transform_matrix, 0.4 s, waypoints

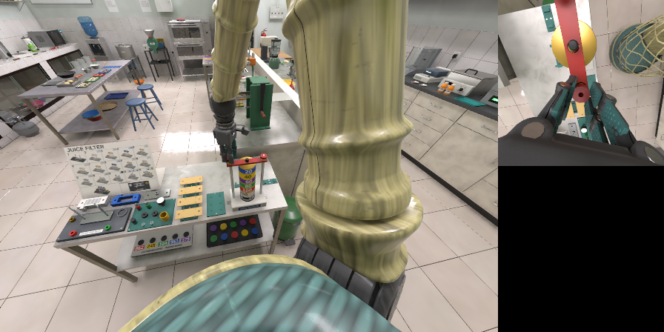R 575 -342 339, -1 0 -100, -55 83 0, 25. Base. Head -41 44. Camera 112 -54 803, 55 -47 -69, -65 -76 0
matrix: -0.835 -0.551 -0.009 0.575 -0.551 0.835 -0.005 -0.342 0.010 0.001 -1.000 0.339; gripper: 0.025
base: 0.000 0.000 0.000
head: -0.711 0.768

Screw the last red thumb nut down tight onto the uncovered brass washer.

matrix: -0.835 -0.551 -0.009 0.575 -0.551 0.835 -0.005 -0.341 0.010 0.001 -1.000 0.329; gripper: 0.001
